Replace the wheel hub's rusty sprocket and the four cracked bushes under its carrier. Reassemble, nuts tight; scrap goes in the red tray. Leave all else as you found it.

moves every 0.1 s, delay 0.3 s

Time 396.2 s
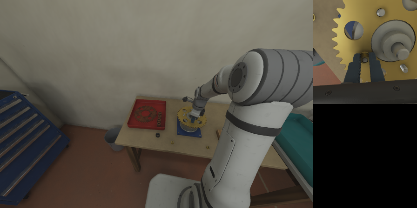C541 R559636363500600500561500579014e546518292 E510542

R500501499500561501500
R500501499500561500500
R500501499500561500500
R499501499500560501500
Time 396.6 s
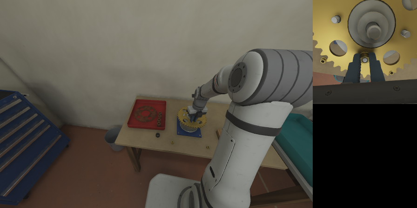C541 R559637363500600500600500502014e546518292 E510542

R499501499500560500500
R499501499501561500500
R499501499501561501500
R499501500500561501500
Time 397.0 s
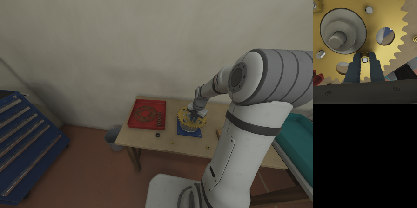C541 R559637362500600500564500423014e546518292 E510542

R499501500500561501500
R499501500500560500500
R499501500500560500500
R499501500501557501500
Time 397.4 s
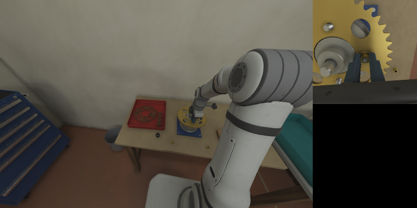C541 R559637362500600500480500402014e546518293 E510542

R499501500501536500500
R499501500500513500500
hold
R500501500500500500500
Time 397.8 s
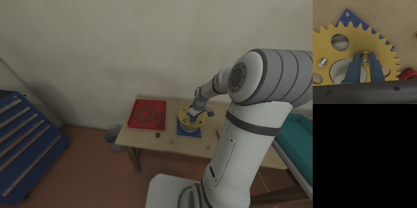C541 R559637362500600500417500444014e546518293 E510542

R500500500
hold
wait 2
R500500500500499500510
R500501500
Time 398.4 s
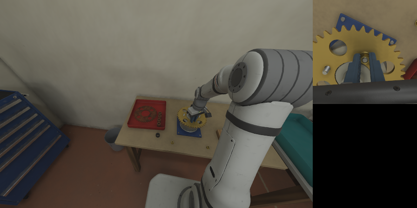C541 R559637362500600500407500463014e546518292 E510542

R500501500500497500500
R500500500500493500500
R500499500500482500500
R500499500500470500500
R500499500500456500500
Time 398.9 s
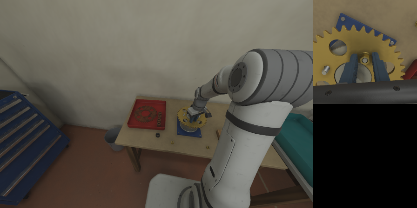C541 R559637362500600500408500461024e546518293 E510542

R500499500500446500500
R500500500500441500500
R500500500500439500500
R500500500500439500500
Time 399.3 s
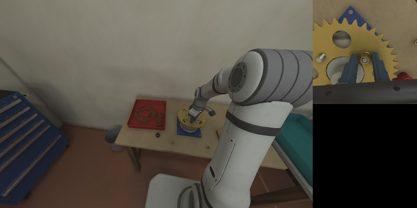C541 R559637362500600500432500426024e546518292 E510542

R500500500500440500500
R500500500500440499500
R500500500500439499500
R499500500500439500500
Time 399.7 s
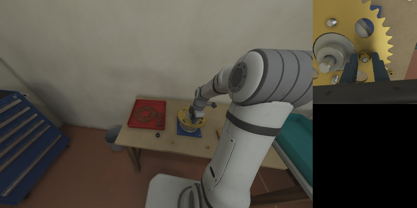C541 R559637362500600500514500401024e546518292 E510542

R500500500499439500500
R500500500500439500500
R500499500500440500500
R500499499500440499500
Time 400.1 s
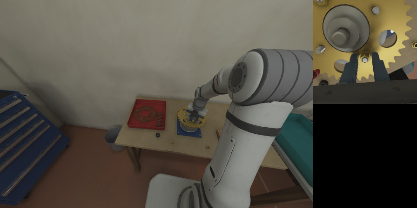C541 R559637362500600500586500449024e546518292 E510542

R500500500500439499500
R500500500500439500500
R500500500500439500500
R500500500500440500500
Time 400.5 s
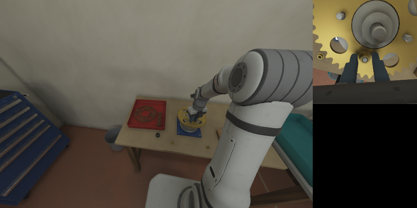C541 R559637362500600500594500535024e546518292 E510542

R500500500500440499500
R500500500500439499500
R500500500500439500500
R500499500500440500500
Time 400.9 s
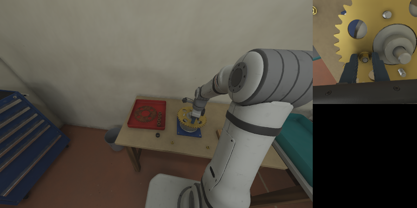C541 R559637362500600500531500595024e546518292 E510542

R500499500500444500500
R500500499500464500500
R500500500500486500500
R500500500
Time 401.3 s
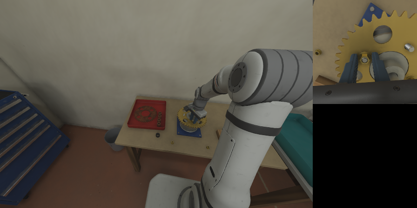C541 R559637362500600500445500584024e546518292 E510542

hold
R500500500500501500476
hold
R500500500500501500500
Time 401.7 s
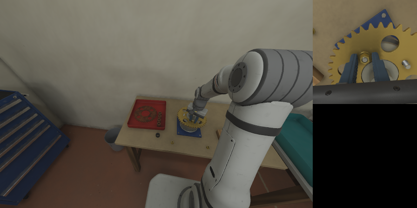C541 R559637362500600500421500561024e546518292 E510542

R500500499500503500500
R500500500500507500500
R500500500500518500500
R500501500500530500500
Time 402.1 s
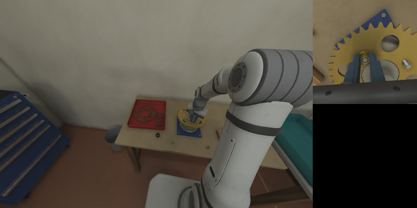C541 R559637362500600500422500563014e546518293 E510542

R500501500500544500500
R500501500500554500500
R500501500500559500500
R500501500500561500500
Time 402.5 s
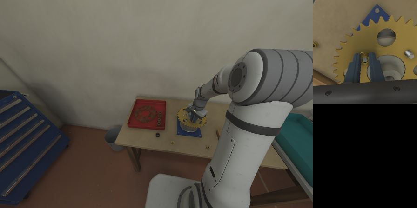C541 R559637362500600500447500585014e546518293 E510542

R500501500500561500500
R500501500500561500500
R500501500501561500500
R500501500501561500500
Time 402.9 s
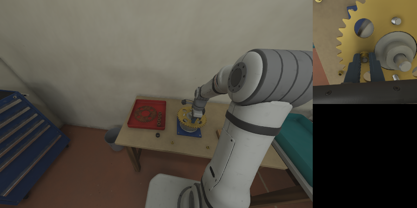C541 R559637362500600500531500595014e546518293 E510542

R500501500500561500500
R500501500500561501500
R500501500501560501500
R500501500500560500500
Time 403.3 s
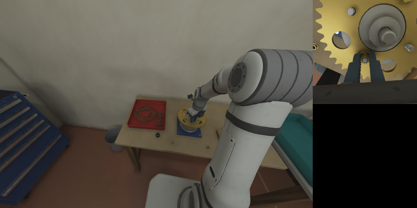C541 R559637362500600500589500545014e546518293 E510542

R500501500500561500500
R500501500500561500500
R500501500500561500500
R500501500501561500500
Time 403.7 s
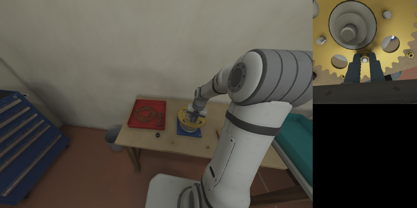C541 R559637362500600500586500449014e546518293 E510542

R500501500501560500500
R500501500500560501500
R500501500501561501500
R500501500501561500500
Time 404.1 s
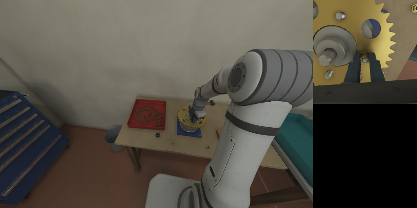C541 R559637362500600500524500403014e546518293 E510542

R500501500500561500500
R500501500500557500500
R500501500500536500500
R500501500500513500500
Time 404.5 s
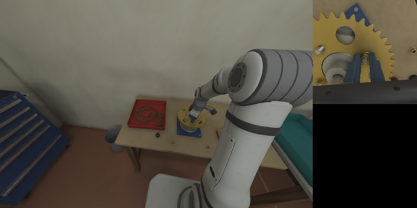C541 R559637362500600500431500427014e546518293 E510542

hold
hold
R500501500500499500510
R500501500500498500500
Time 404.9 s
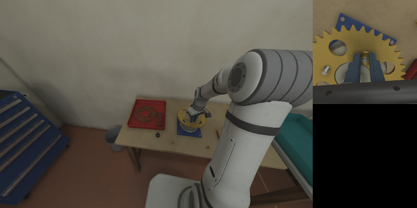C541 R559637362500600500407500463014e546518293 E510542

R500501500500496500500
R500500500500493500500
R500499500500482500500
R500499500500470500500
R500499500500456500500
R500499500500445500500
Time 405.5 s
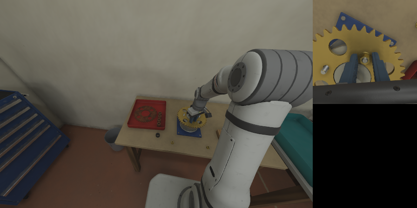C541 R559637362500600500409500458024e546518293 E510542

R500500500500441500500
R500500500500440500500
R500500500500439500500
R500500499500439500500
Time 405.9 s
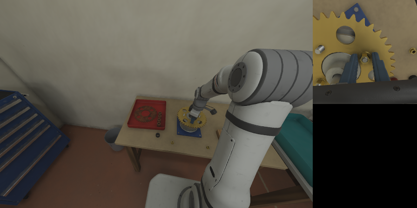C541 R559637362500600500450500414024e546518293 E510542

R500500499500439500500
R500499500500439500500
R500499500500440499500
R500500500500440499500
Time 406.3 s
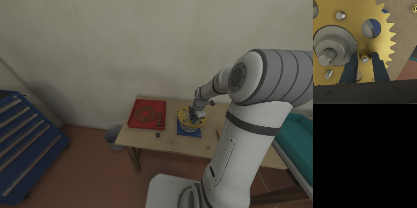C541 R559637362500600500536500407024e546518293 E510542

R500500500500439500500
R500500500500439500500
R500500500500440500500
R500500500500440499500
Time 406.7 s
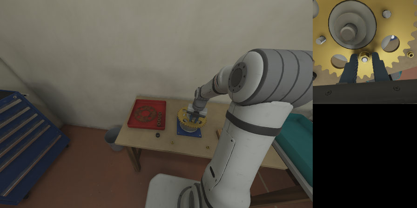C541 R559637362500600500595500469024e546518292 E510542

R500500500500439499500
R500500500500439500500
R500499500500439500500
R500500500500440499500
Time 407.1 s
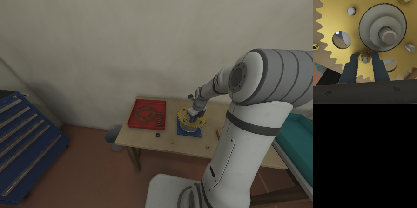C541 R559637362500600500584500555024e546518293 E510542

R500500500500440499500
R500500500500439500500
R500500500500439500500
R500500500500444500500
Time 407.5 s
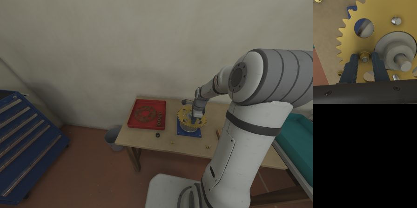C541 R559637362500600500509500600024e546518292 E510542

R500499500500464500500
hold
R500500500500498500500
hold
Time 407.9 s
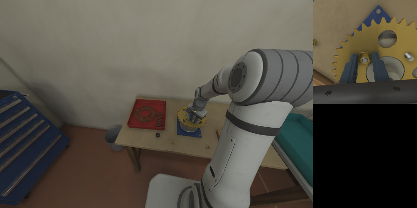C541 R559637362500600500436500577024e546518293 E510542

hold
hold
R500500499500500500476
R500500499500501500500
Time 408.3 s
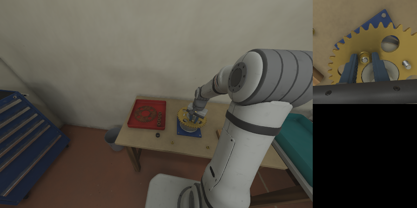C541 R559637362500600500421500562024e546518293 E510542

R500499500500503500500
R500499500500507500500
R500500500500518500500
R500500500500530500500
R500500500500544500500
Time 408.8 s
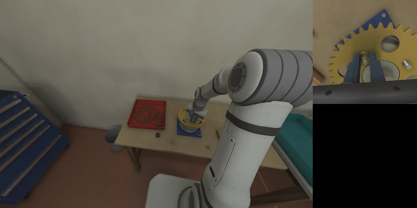C541 R559637362500600500423500563014e546518293 E510542

R500500500500555500500
R500500500500559500500
R500500500500560500500
R500500500500561500500
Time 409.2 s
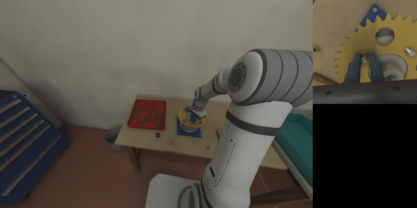C541 R559637362500600500456500590014e546518293 E510542

R500500500500561500500
R500500499500561500500
R500500499500561500500
R500500499501560500500
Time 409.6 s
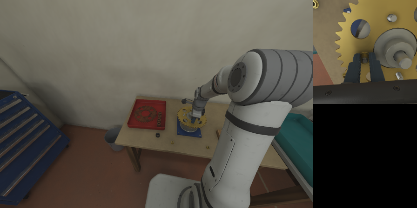C541 R559637362500600500541500591014e546518293 E510542

R500500499501560500500
R500500499500561501500
R500500499500561501500
R500500499500561501500
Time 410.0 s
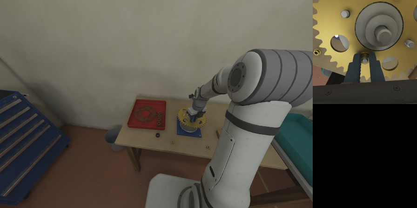C541 R559637362500600500597500525014e546518293 E510542

R500500499500561501500
R499500499500561500500
R499500499500560500500
R499500499501560500500
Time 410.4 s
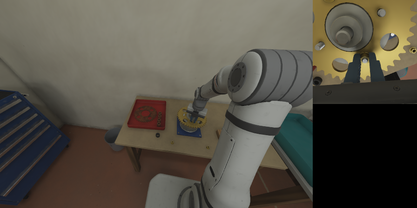C541 R559637362500600500580500440014e546518293 E510542

R499500500501561501500
R499500500501561501500
R500500500500561501500
R500500500500561500500
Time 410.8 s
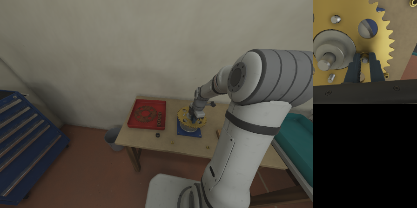C541 R559637362500600500503500400014e546518293 E510542

R500500500500556500500
R500500500500535500500
R500500500500513500500
hold
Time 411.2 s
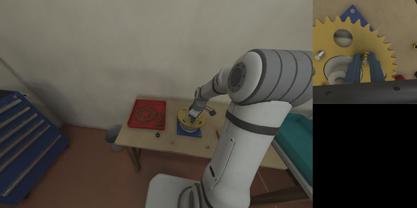C541 R559637362500600500423500436014e546518293 E510542

hold
R500500500500500500510
R500500500500499500500
R500500500500497500500
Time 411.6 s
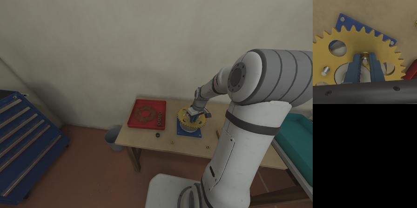C541 R559637362500600500407500463014e546518293 E510542

R500500500500493500500
R500500500500482500500
R500499500500470500500
R500499500500456500500
R500499500500446500500
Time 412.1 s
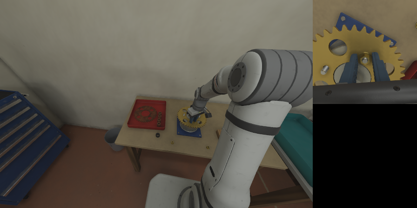C541 R559638362500600500409500458024e546518293 E510542

R500500500500441500500
R500500500500439500500
R500500500500439500500
R500500500500440500500
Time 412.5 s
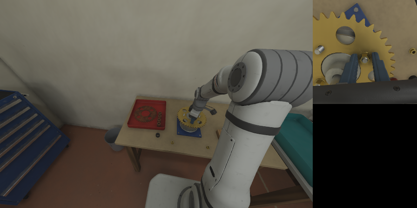C541 R559637362500600500440500420024e546518293 E510542

R500500500500440500500
R500500500500439500500
R500499500500439500500
R500499500500439499500
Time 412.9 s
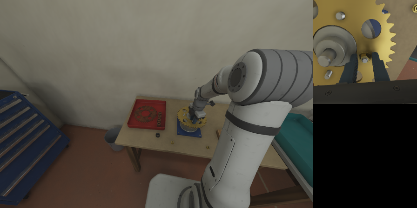C541 R559637362500600500535500406024e546518293 E510542

R500500500500440499500
R500500500500440500500
R500500500500439500500
R500500500500439500500
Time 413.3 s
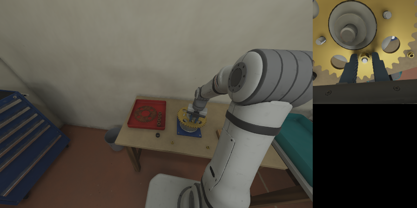C541 R559637362500600500595500470024e546518293 E510542

R500500499500439499500
R500500500500440499500
R500499500500440500500
R500499500500439500500
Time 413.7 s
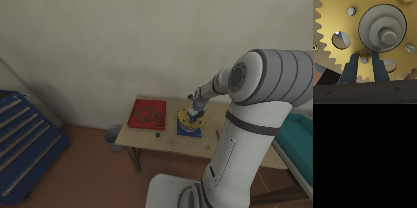C541 R559637362500600500583500555024e546518293 E510542

R500500500500439499500
R500500500500439499500
R500500500500440500500
R500500500500444500500
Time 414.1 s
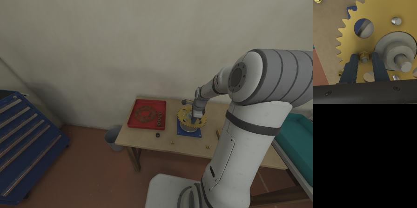C541 R559637362500600500509500600024e546518293 E510542

R500500499500464500500
hold
R500499500500498500500
hold
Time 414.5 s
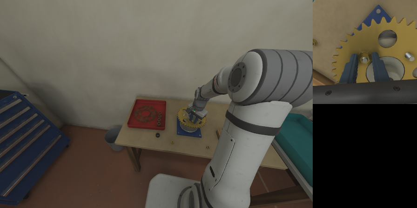C541 R559637362500600500429500571024e546518293 E510542

R500500500500500500476
hold
R500500500500501500500
R500500500500504500500
R500500500500507500500
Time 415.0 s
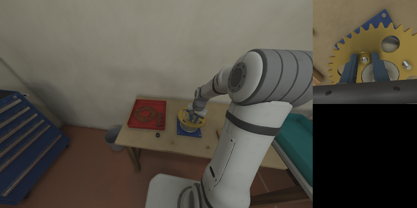C541 R559637362500600500421500562024e546518293 E510542

R500500500500517500500
R500501500500529500500
R500501500500542500500
R500501500500551500500
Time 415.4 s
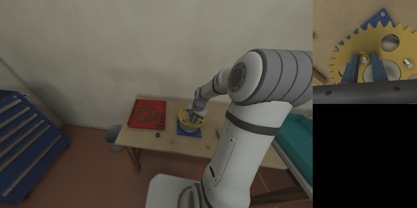C541 R559637362500600500427500568016e546518293 E510542

R500501500500555500500
R500501500500556500500
R500501500500556500500
R500501500500556500500
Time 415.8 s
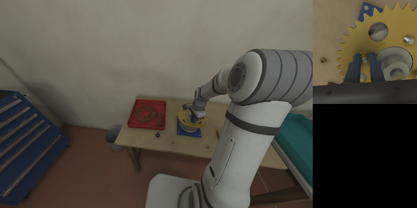C541 R559637362500600500483500598014e546518293 E510542

R500501500500556500500
R500501500500555500500
R500501500501555500500
R500501500501556500500
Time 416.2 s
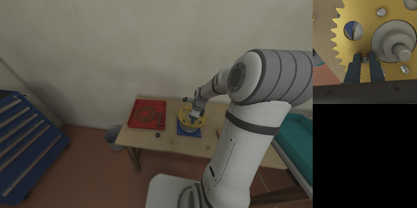C541 R559637362500600500561500579014e546518293 E510542

R500501500500556501500
R500501500500555501500
R500501500500555500500
R500501500500556500500
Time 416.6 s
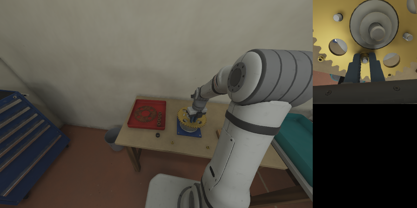C541 R559638362500600500600500510014e546518293 E510542

R500501500500556500500
R500501500500556500500
R500501500501555500500
R500501500501555500500
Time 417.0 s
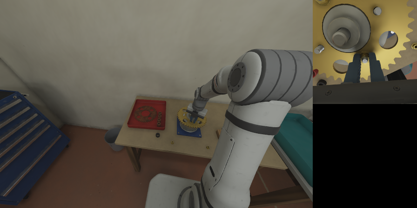C541 R559638362500600500575500434014e546518293 E510542

R500501500500556500500
R500501500500556501500
R500501500500555501500
R500500500500500500500
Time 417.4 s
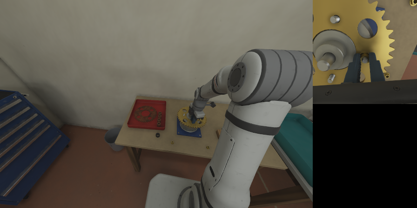C541 R559638362500600500503500400014e546518293 E510542

hold
hold
hold
hold
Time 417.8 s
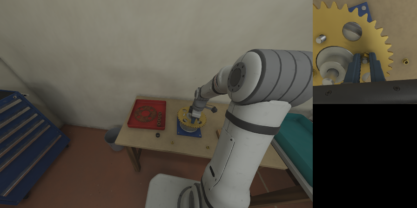C541 R559638362500600500471500404014e546518293 E510542

R500500500500499500514
hold
hold
hold
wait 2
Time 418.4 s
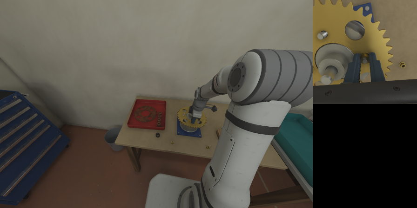C541 R559638362500600500472500404019e546518293 E510542

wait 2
R499490499500498500500
R497481498500493500500
R487483491500484500500
R475493484500474500500
